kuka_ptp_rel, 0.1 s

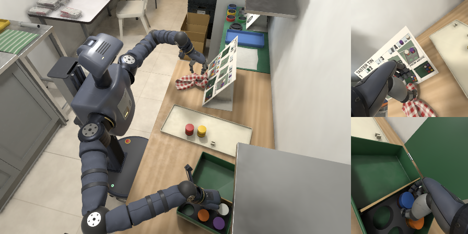R joints 93 69 -97 102 71 -51 25, 579 -349 62, 3 -6 -100, 97 23 1, 34, tips 16 13 125, 15 80 126, 6 44 68, -10 40 60, -21 40 54. L joints 68 78 -41 127 77 -89 44, 450 330 205, 0 0 -100, -100 0 0, 40, tips 15 -19 124, 21 -74 125, 4 -75 125, -12 -75 122, -28 -77 109. Torso joints 580. Base. Camera 470 -594 1002, -10 58 -81, 99 16 0

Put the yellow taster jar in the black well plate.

R: PTP_REL {A1 0.48, A2 0.04, A3 0.36, A4 0.07, A5 0.51, A6 -0.72, A7 -0.30}
R: SET_middle({middle_x 0.0, middle_y -0.3, middle_z 1.3})
L: GRIP(40.2)
